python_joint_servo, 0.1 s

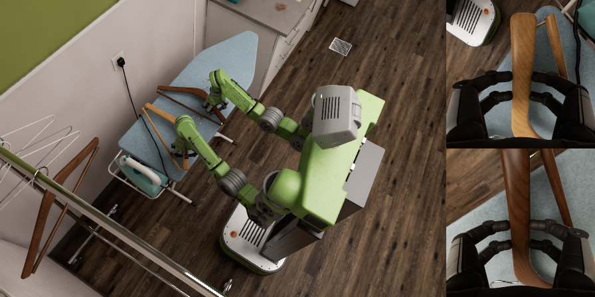R joints 3 3 71 37 125 141 60, 561 -225 907, 0 0 -100, 46 89 0, 25, tips 18 -22 129, 18 19 129, -18 20 129, -18 -21 129. L joints -14 1 71 42 117 151 -13, 537 84 926, 0 0 -100, 81 59 0, 24, tips 18 21 129, 18 -19 129, -18 -20 129, -18 21 129. Torso joints 686. Camera 154 625 2257, 16 -44 -88, -85 -51 10
right.servo_j([0.055, 0.045, 1.233, 0.638, 2.180, 2.468, 1.039])
right.gripper.move(0.025)
right.move_thumb(0.018, -0.022, 0.129)
right.move_index(0.018, 0.019, 0.129)
right.move_middle(-0.018, 0.020, 0.129)
right.move_ring(-0.018, -0.021, 0.129)
left.servo_j([-0.244, 0.019, 1.238, 0.737, 2.045, 2.642, -0.225])
left.gripper.move(0.024)
left.move_thumb(0.018, 0.021, 0.129)
left.move_index(0.018, -0.019, 0.129)
left.move_middle(-0.018, -0.020, 0.129)
left.move_ring(-0.018, 0.021, 0.129)
torso.move(0.686)

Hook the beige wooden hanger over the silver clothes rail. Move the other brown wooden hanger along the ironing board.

right.servo_j([0.055, 0.037, 1.230, 0.650, 2.187, 2.460, 1.045])
right.gripper.move(0.010)
right.move_thumb(0.018, -0.006, 0.121)
right.move_index(0.018, -0.004, 0.114)
right.move_middle(-0.018, -0.004, 0.114)
right.move_ring(-0.018, 0.004, 0.114)
left.servo_j([-0.227, -0.075, 1.272, 0.848, 2.086, 2.622, -0.147])
left.gripper.move(0.010)
left.move_thumb(0.018, 0.007, 0.121)
left.move_index(0.018, 0.005, 0.114)
left.move_middle(-0.018, 0.004, 0.114)
left.move_ring(-0.018, -0.005, 0.113)
torso.move(0.689)
